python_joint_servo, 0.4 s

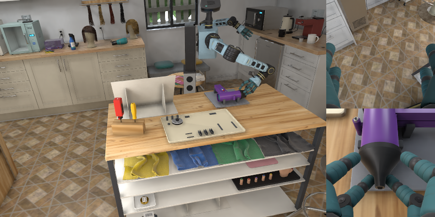R joints 83 75 -108 92 -91 113 92, 278 -481 77, -72 -19 -66, -26 97 0, 50, tips 18 -33 131, 19 33 131, -19 13 133, -19 -15 133. L joints 83 99 -67 140 -100 52 -60, 463 277 315, 75 -25 -61, -32 -95 0, 112, tips 19 66 131, 19 -66 131, -19 -66 131, -19 66 131. Torso joints 690. Base. Camera -125 -2099 793, -11 88 -46, 99 9 -6
right.servo_j([1.441, 1.312, -1.891, 1.599, -1.586, 1.969, 1.611])
right.gripper.move(0.050)
right.move_thumb(0.018, -0.033, 0.131)
right.move_index(0.019, 0.033, 0.131)
right.move_middle(-0.019, 0.013, 0.133)
right.move_ring(-0.019, -0.015, 0.133)
left.servo_j([1.453, 1.735, -1.162, 2.442, -1.747, 0.906, -1.049])
left.gripper.move(0.112)
left.move_thumb(0.019, 0.066, 0.131)
left.move_index(0.019, -0.066, 0.131)
left.move_middle(-0.019, -0.066, 0.131)
left.move_ring(-0.019, 0.066, 0.131)
torso.move(0.690)
base.move(0.000, 0.000, 0.000)

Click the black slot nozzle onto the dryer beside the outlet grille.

right.servo_j([1.433, 1.287, -1.893, 1.569, -1.582, 1.974, 1.604])
right.move_middle(-0.019, 0.000, 0.128)
right.move_ring(-0.019, -0.002, 0.128)
left.servo_j([1.451, 1.727, -1.163, 2.435, -1.751, 0.908, -1.048])
